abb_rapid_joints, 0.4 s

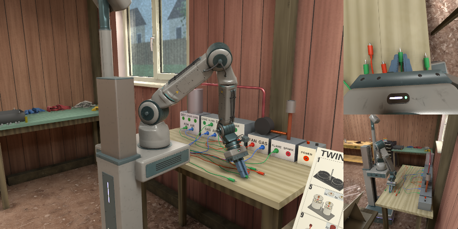R joints 72 46 28 136 63 -45 -22, 279 -352 17, -6 -49 -87, -99 12 1, 12. Torso joints 569. Base. Camera -765 -890 522, 71 67 -19, 68 -73 -2
MoveAbsJ [72.1,46.2,28.5,135.6,63.0,-45.4,-22.3], vmax, fine, tool0;
g_MoveTo 12.0;
Set_torso [569.1];
Set_base [0.0,0.0,0.0];

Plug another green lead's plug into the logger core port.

MoveAbsJ [69.8,35.5,32.8,139.4,72.4,-41.8,-30.4], vmax, fine, tool0;
g_MoveTo 7.9;
Set_base [-0.2,0.0,0.0];
